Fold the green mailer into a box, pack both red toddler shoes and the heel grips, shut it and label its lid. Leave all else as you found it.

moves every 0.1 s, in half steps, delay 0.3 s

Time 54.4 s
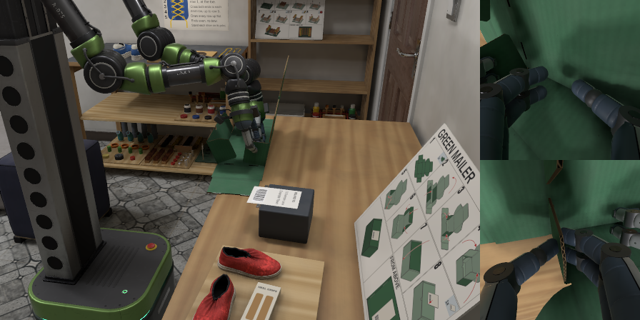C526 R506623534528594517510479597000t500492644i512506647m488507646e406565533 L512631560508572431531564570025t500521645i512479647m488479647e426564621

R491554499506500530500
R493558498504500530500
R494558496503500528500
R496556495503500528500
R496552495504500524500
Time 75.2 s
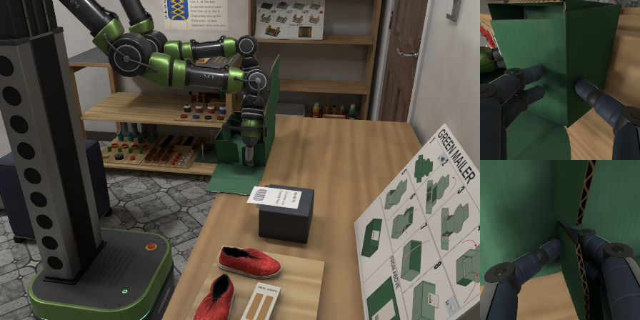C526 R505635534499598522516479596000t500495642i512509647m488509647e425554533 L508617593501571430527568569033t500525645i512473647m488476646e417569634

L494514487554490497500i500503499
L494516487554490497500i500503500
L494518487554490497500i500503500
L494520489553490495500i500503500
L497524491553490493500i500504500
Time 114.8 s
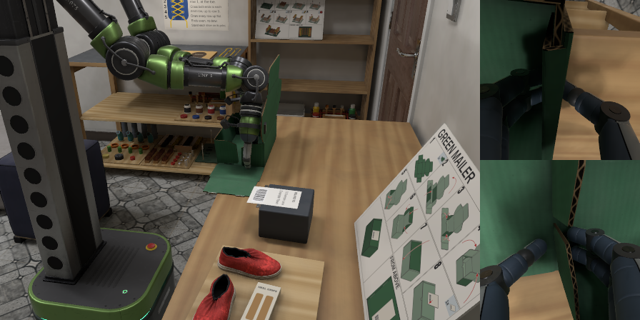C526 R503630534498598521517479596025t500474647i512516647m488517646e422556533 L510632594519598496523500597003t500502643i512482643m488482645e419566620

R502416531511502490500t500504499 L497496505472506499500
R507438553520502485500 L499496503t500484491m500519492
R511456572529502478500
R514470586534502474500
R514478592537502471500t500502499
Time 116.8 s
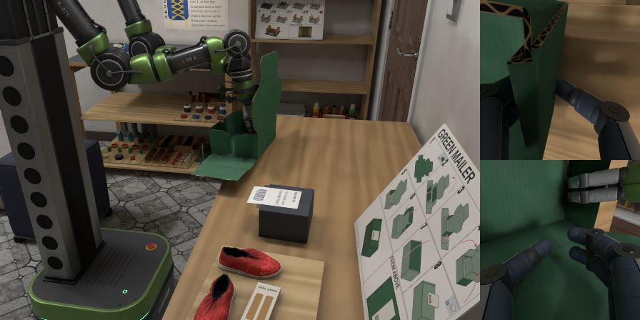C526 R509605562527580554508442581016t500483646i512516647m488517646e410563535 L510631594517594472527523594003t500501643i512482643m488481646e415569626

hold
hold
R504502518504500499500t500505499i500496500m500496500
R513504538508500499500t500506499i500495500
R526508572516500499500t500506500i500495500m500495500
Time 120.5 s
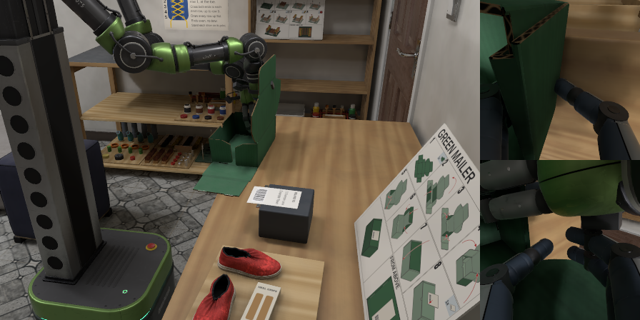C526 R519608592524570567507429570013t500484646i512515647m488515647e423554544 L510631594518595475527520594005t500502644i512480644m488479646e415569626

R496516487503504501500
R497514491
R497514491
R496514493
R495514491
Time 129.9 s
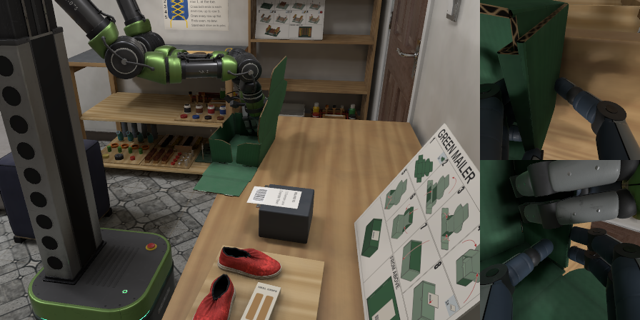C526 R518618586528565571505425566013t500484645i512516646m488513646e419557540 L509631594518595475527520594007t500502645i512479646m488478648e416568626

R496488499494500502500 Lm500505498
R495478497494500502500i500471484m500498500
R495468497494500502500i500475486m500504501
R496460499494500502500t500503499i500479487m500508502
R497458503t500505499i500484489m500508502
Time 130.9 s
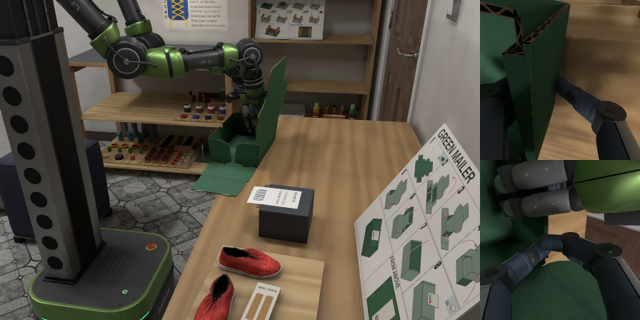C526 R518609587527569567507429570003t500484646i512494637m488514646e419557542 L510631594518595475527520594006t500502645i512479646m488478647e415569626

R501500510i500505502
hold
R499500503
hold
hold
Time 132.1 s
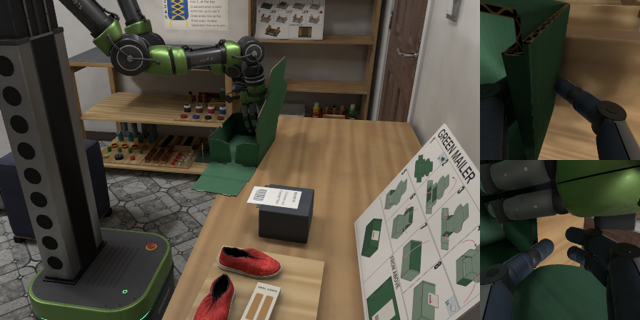C526 R519610590527569567507429570012t500485645i512514647m488515646e421556544 L510631594518595475527520594006t500502645i512479646m488478647e415569626

R496518495t500499501
R496518495t500497502
R494522496t500495502
R494524496t500492503
R494526494t500489504
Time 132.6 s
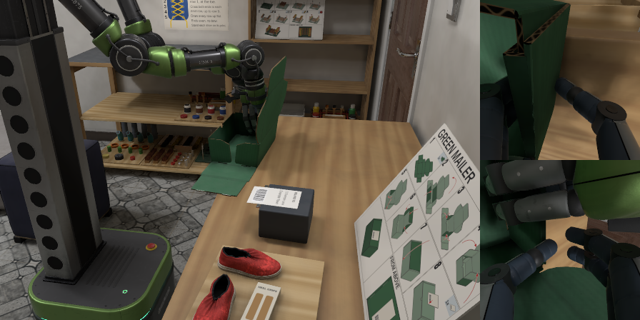C526 R519613589527569567507429570007t500490643i512514647m488515646e421556543 L509631594518595475527520594006t500502645i512479646m488478647e415569626

R494526494t500486505
R494528494t500482506
R492530494t500479507
R492532494t500476508
R492534494t500472509
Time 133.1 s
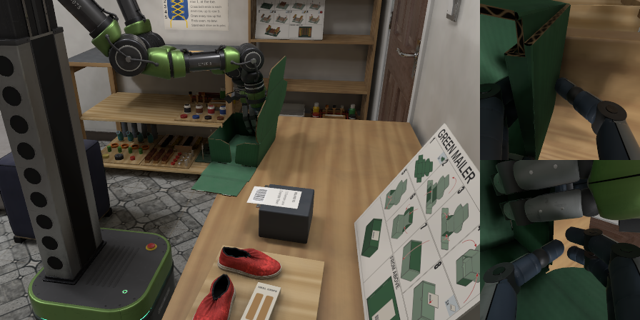C526 R519615588528569567507429570001t500496640i512514647m488515646e421556543 L509631594518595475527520594006t500502645i512479646m488478647e415568626

Rt500469510
R492532496t500465510
Rt500461511
Rt500458511
Rt500455511
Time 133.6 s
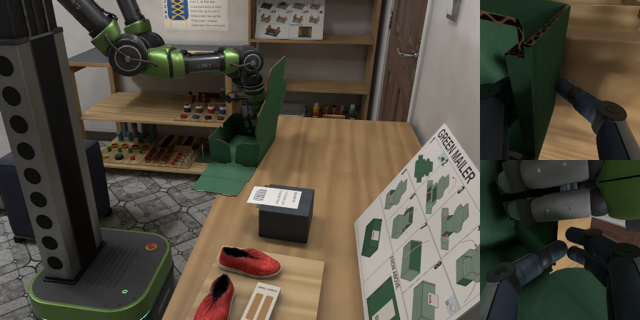C526 R519615588528568567506429570000t500499639i512514647m488515646e421556542 L509631594518595475527520594006t500502645i512479646m488478647e416568626

Rt500453510
hold
hold
hold
R493528498t500449507i500506500m500506500 Lt500498499i500501499m500502499
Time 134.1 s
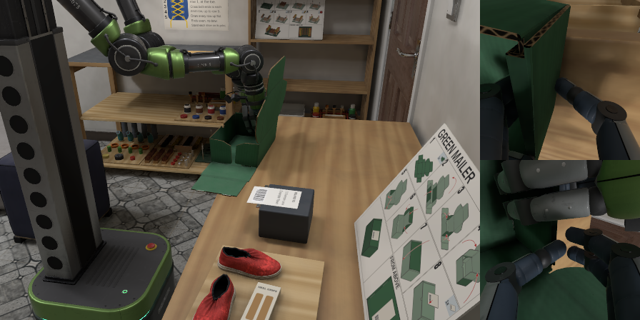C526 R518615588528568568506428570000t500497640i512514647m488515646e421556542 L509631594518595475527520594006t500502645i512479646m488478647e416568626

R493520498t500445506i500509500m500509500 Lt500499500i500501500m500501500
R494508502i500509500 Lt500501500i500499500m500499500
R494500500 Lt500503500i500497500m500498500
R491490497 Lt500504500i500496500m500496500
R486480490 L501498497t500509500i500494500m500494499
R470476472499502503500 L501488496500502500500t500517500i500493500m500493499
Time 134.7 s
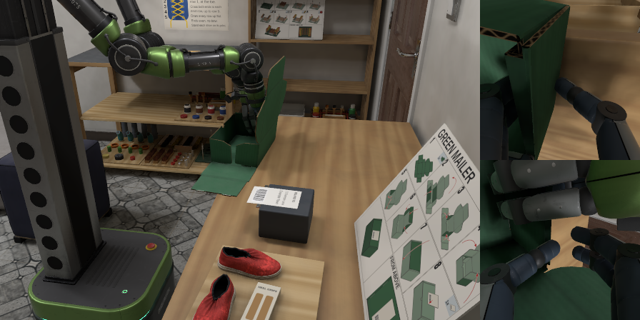C526 R519613589528568568506429570018t500487642i512522647m488522646e421556543 L509631594518595475527520594008t500503646i512478646m488476648e416568626

R453478454499504504500 L500472494
R432488428501510510500t500478501 L502448493500506500500t500511500i500497500
R422482410504514513500t500518500 L501428489500508500500i500500501m500502500
R410494393506516519500t500528499 L499416485500510500500i500503500m500505500
R405502384506516519500t500525498 L503412478498512501500i500506500m500506500
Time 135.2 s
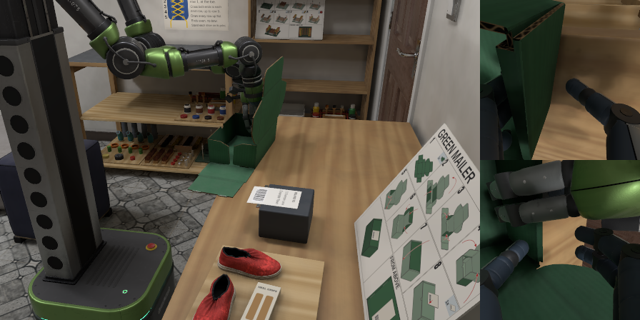C526 R515609585527570566509429570060t500446647i512524647m488524646e415560540 L510629594518595475527520594033t500519646i512470646m488469647e415569626

R399512378504516518500t500513498i500490498 L510414461493518504500i500507500m500505500
R411508376504516511500i500496499 L508434442490524509500i500507500m500504500
R414508373503516508500t500502500i500499500 L507458426484526514500m500504500
R416506372501516504500 L507476413476526516500m500504500
R415506370501516502500 L505498414468518519500
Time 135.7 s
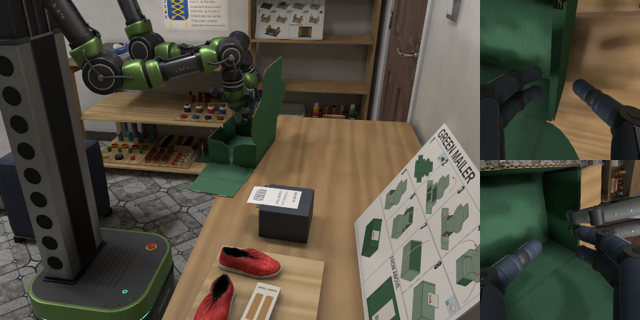C526 R499608564528570566524429566033t500473646i512524646m488524646e400568532 L510614590515595472535521591030t500523646i512475647m488474647e418567624

R415506370500516500500 L505516418463510521500
R416508372500516500500 L503534427459502522500
R418510378502518499500 L500546437456498521500
R422518397505520496500 L496556444458498520500
R427530419511522490500 L493562454463498516500
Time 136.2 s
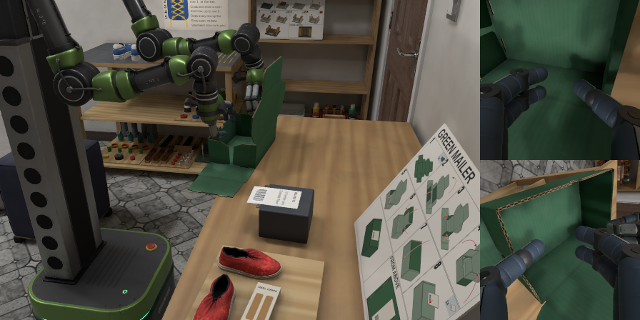C526 R483609539533570563532429562032t500475646i512524647m488524646e384572527 L512612574500589455543541581027t500523646i512479646m488478647e426563620

R434546446520524483500 L491566461472500511500
R439558468526526477500 L489566468
R441566481529528474500 L489560474491500503500
R442568490530528471500 L489554480
R442570492532530470500 L490546489
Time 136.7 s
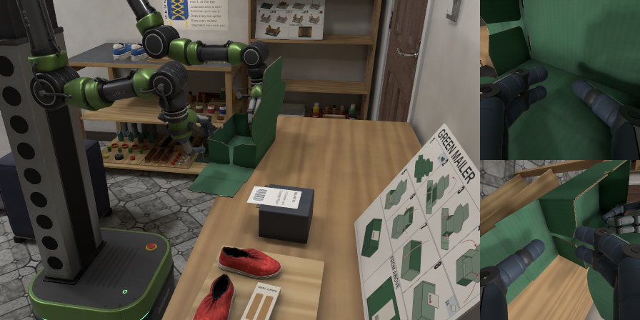C526 R470614522545564563536423553032t500475646i512524647m488524646e369574529 L511623563491575435536563568026t500523646i512479646m488479647e430561620

R445572493532530470500 L492538494
R451580491532530470500 L494528500
R460590488530528469500 L492522503
R475606481528526470500
R488618477524526471500 Lt500506502
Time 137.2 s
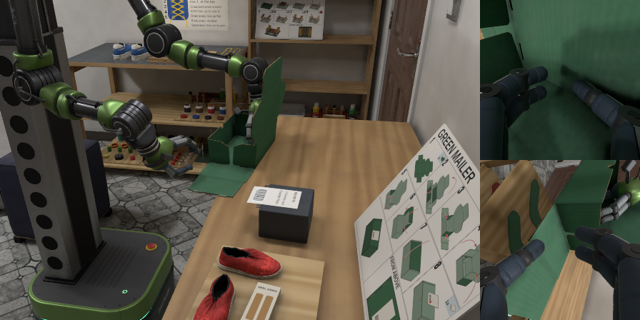C526 R459628520568537563526407526032t500475646i512524647m488524646e356573537 L510632560490574433536565567023t500519644i512479646m488479647e432560619

R498608475519522475500 Lt500507502
R502588480515518480500 Lt500509503
R500556487 Lt500510503
Lt500512504
Lt500513504
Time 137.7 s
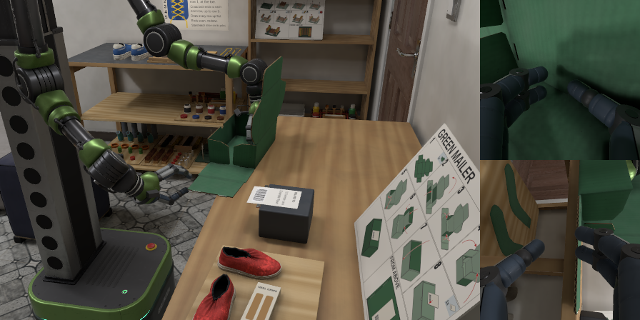C526 R457648516582513556510401507032t500475646i512524647m488524646e362574534 L510633560491575434536564568020t500516643i512479646m488479647e432560618

Lt500514504
Lt500515504
Lt500516504
Lt500517504
Lt500518505
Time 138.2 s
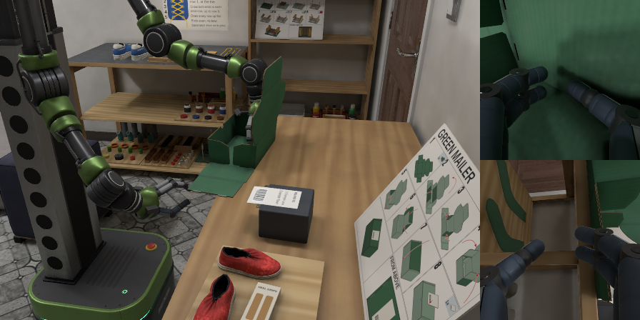C526 R457651515584510554508401505032t500475646i512524647m488524646e364574533 L510632560491575434536564568021t500517644i512479646m488479647e432560618

R503500501 Lt500519505
L492516501t500520505
Lt500520505
Lt500521504
Lt500522504
Lt500523504
Lt500524504
hold
R504502499500502500500 Lt500525504
R507506496501504497500 Lt500526504
R520508489501506497500
R539506483501506497500 Lt500527504
R550496479 Lt500528504
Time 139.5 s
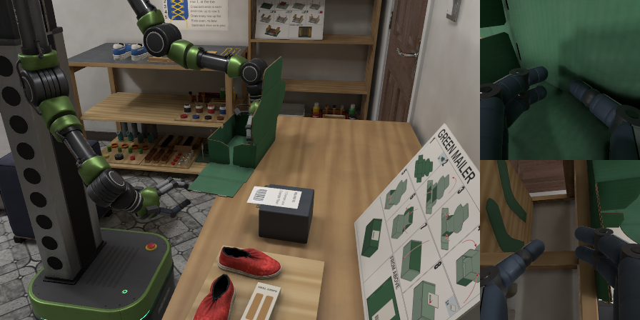C526 R457651515584510554508401505032t500475646i512524647m488524646e364574532 L510632560491574433536565567023t500519645i512479646m488479647e432560619

R553480481
R541458484 Lt500529504
R527438493500498500500
R516422499498494501500 Lt500530504
R513414506498486501500
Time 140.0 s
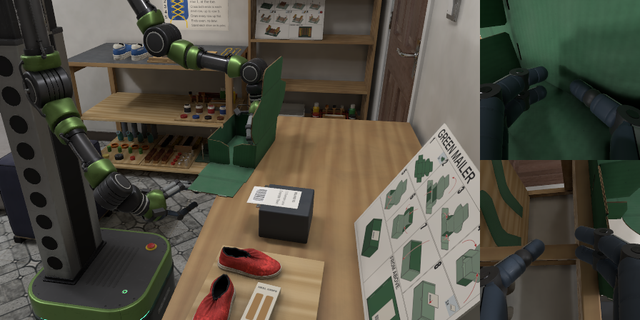C526 R464651512585508551507400504032t500475646i512524647m488523646e368574528 L510632560491574433536565567023t500519645i512479646m488479647e432560619

R516414511498476501500 Lt500530504
R524416515496466501500 Lt500531503
R532420521496458499500
R538424527495454497500i500502500
R545430534494450496500 Lt500531503
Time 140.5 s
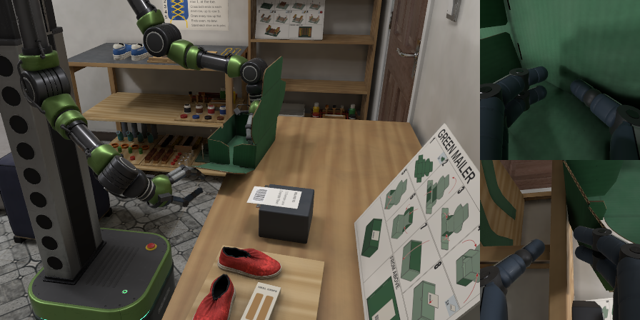C526 R467636512581509558507400506031t500475646i512522646m488523646e366574530 L510632560491574433536565567024t500520645i512479646m488479647e432560619

R551438540492448494500 Lt500531503
R557444544489448493500i500503501
R561450550489452493500i500503501 Lt500532503
R560458554487456494500
R559466556484462495500i500503501
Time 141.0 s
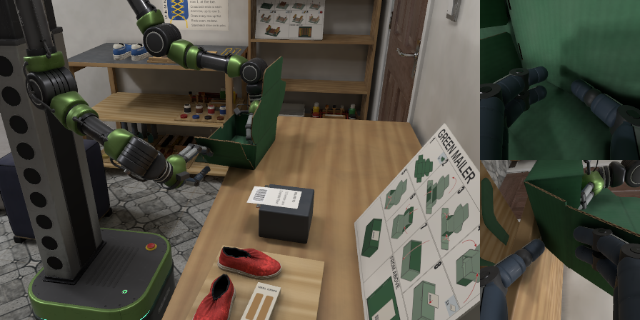C526 R474623518560511579502401512031t500475646i512522646m488523646e376573523 L510631560491574433536565567025t500521645i512479646m488479647e432560619

R553476552476472497500
R543484547468482500500 Lt500533503
R531490538461492504500i500502500
R523492532454500509500
R518496528451506512500 Lt500533502
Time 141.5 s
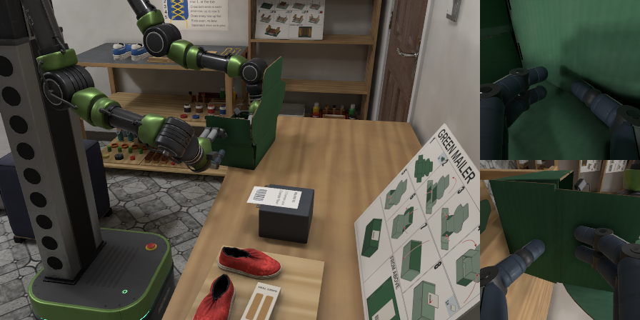C526 R485616528539518590495403522032t500475646i512524647m488523646e387571520 L510631560491574433536565567024t500521645i512479646m488479647e432560619

R516498524449510512500 Lt500534502
R514500523449512512500
R513504521449512512500i500500501
R514506518449512512500
R514508516447512513500
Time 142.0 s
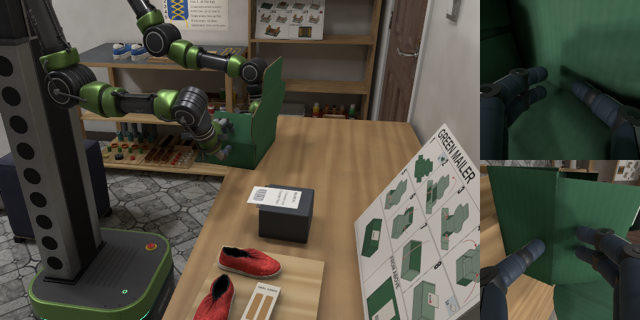C526 R488615533537546581500413549032t500475646i512525646m488523646e386572524 L510631559491574433536565567026t500522645i512479646m488479647e432560619

R511510515448512515500
R509512516449510517500i500499501
R507512515450510521500
R505514515452510522500i500498500
R502516514453512524500 Lt500532503
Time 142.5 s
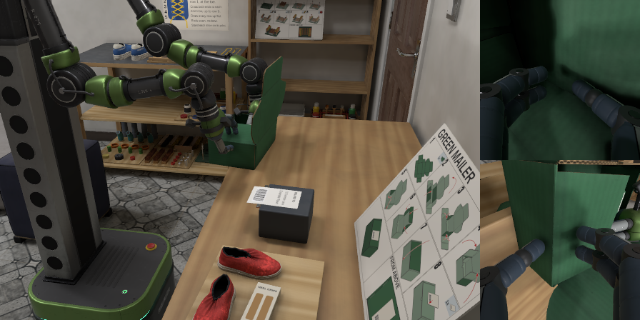C526 R490617536536573558511434575033t500475646i512526647m488524646e388572527 L510631559491573433536565567026t500522645i512479646m488479647e432560619

R502516514453510524500i500498500
R502518512451510523500i500498500
R504520511450510521500
R503524509451510518500i500497499
R504530507455508517500
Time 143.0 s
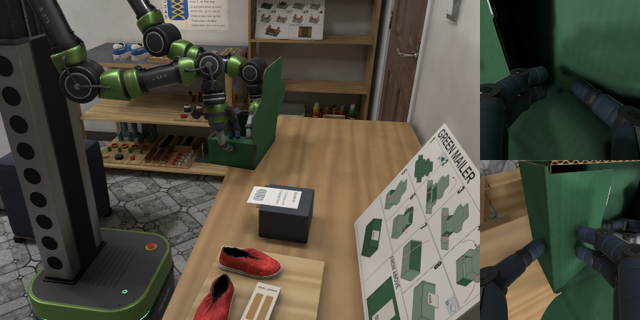C526 R491620538526592528525466590032t500475646i512525647m488524646e395570532 L510631559491573433536565566025t500522645i512479646m488479647e432560619

R504538505463506514500
R503546503470504512500
R501546502
R500540500489502504500
R500530500t500501499
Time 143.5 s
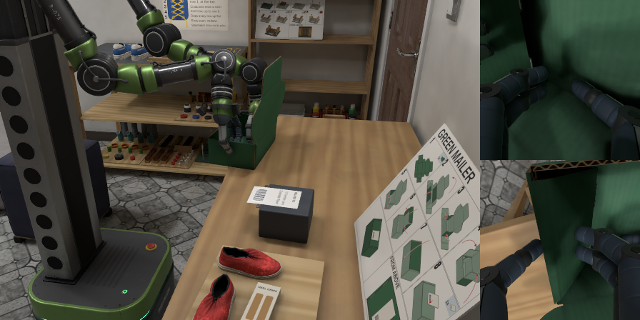C526 R491624538518598502532493595032t500475646i512523646m488524646e403566537 L510631559491573433536566566025t500522645i512479646m488479647e432560619

hold
Ri500499501
hold
Rt500500501
hold
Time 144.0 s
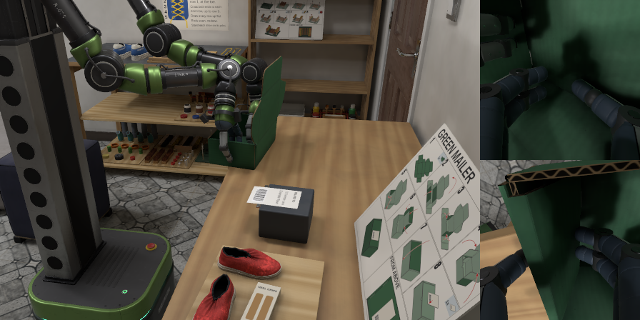C526 R491630538515599495533500594031t500475645i512523646m488524646e405565538 L510631559491573433536566566025t500521645i512479646m488479647e432560619

hold
R501502497t500499500m500495500
R501502496
R500502494502498499500
R500502494504498499500t500506499i500495499m500498499
R500500494t500515496i500489497m500492497
R499500492504498499500t500521492i500484494m500486494
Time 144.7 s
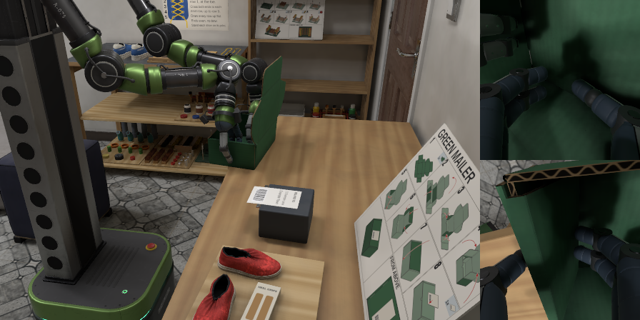C526 R491630538516599496533499595031t500474646i512523647m488521647e405565538 L510631559491573433536566566025t500521645i512479646m488479647e432560619

R499500492504498499500t500519492i500484494m500485495
R499500492506498498500t500518492i500483494m500485495
R499498492t500517493
R499498492506500498500i500483494
R501498491508498497500m500486495
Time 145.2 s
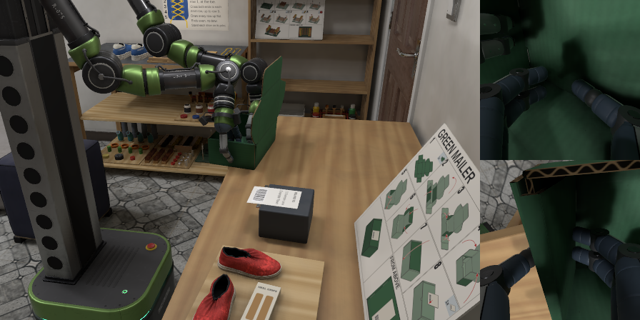C526 R491631537516599498531496595020t500482643i512520646m488518645e403566537 L510631559490573433536566566025t500521645i512479646m488479647e432560619

R501498491513498496500t500515494i500485494m500486495
R499496492515496495500
R500496494517498494500
Rt500513495i500490497m500490497
hold
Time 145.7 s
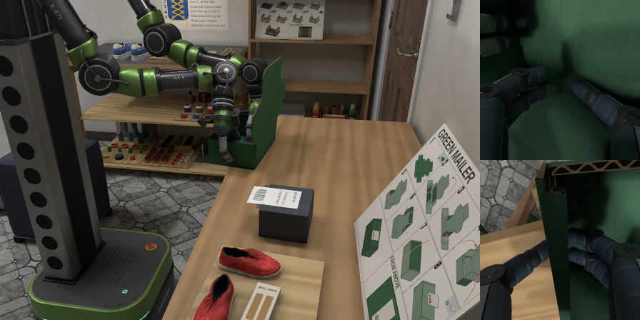C526 R491631535518598505530490595006t500488642i512511644m488511644e401567535 L510631559491573433536566566025t500521645i512479646m488479647e432560619

hold
Rt500514494i500489496m500489496
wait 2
Rt500511495i500492497m500491496
Rt500504499i500497499m500497499
Rt500499500i500501500m500501500
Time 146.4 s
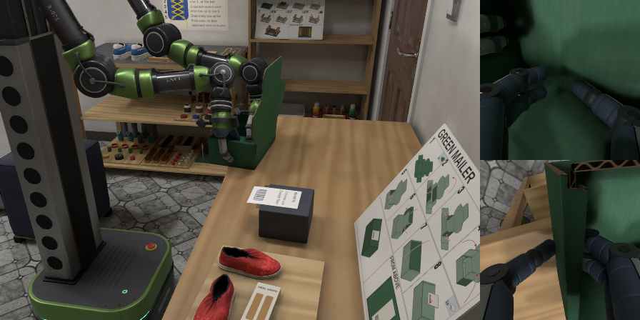C526 R490630535520598510530484594005t500488643i512511645m488511645e400568534 L510631559491573433536565566025t500521645i512479646m488479647e432560619

Rt500498500i500502500m500502500
Rt500497500i500503500m500503500
Rt500496500i500504500m500504500
Rt500485501i500514501m500514501
Rt500477501i500522501m500523501
Rt500473501i500527501m500527501
Rt500481501
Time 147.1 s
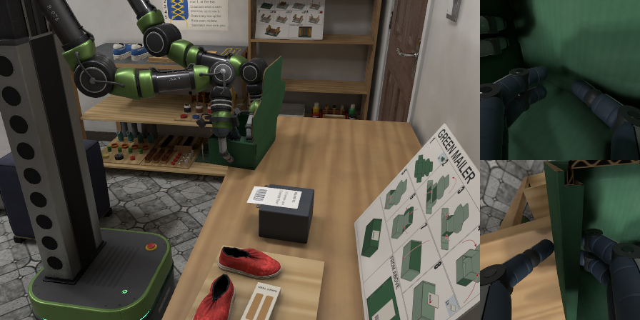C526 R491630535520597510530484594017t500482644i512516645m488516645e400568534 L510631559491573433536565566025t500521645i512479646m488479647e432560619

Ri500512500m500512500
hold
hold
hold
R500500500500498500500i500501500
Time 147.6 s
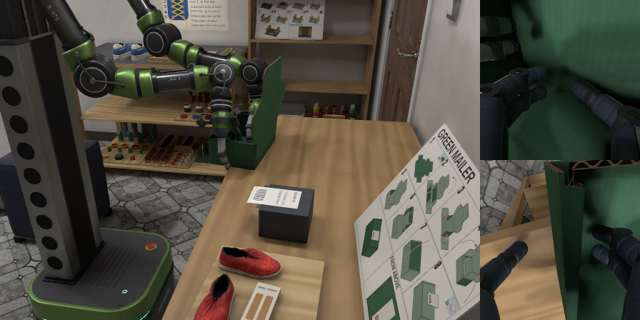C526 R491630535520597510530484594071t500455646i512543646m488543646e400568534 L510631559491573433536565566025t500521645i512479646m488479647e432560619

R500500500496494501500
R501500502492488501500
R501498504484478503500
R499496504477470506500
R501494504472462505500
R502492506470458506500
R503490503472456503500
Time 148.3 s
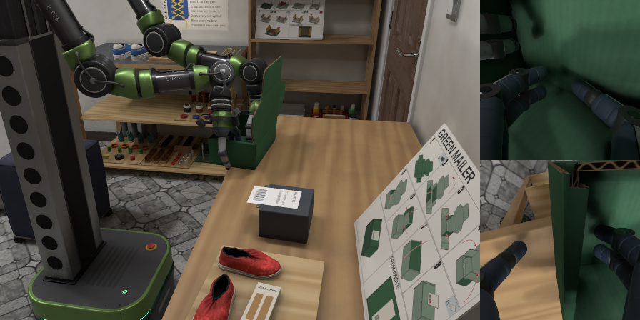C526 R490630535519598507523489597071t500455646i512544646m488544646e400568535 L510631559491573433536565566025t500521645i512479646m488479647e432560619

R504488505472454503500
R505486503473454501500
R508484504472454499500
R507482502470456497500
R508480504466458494500
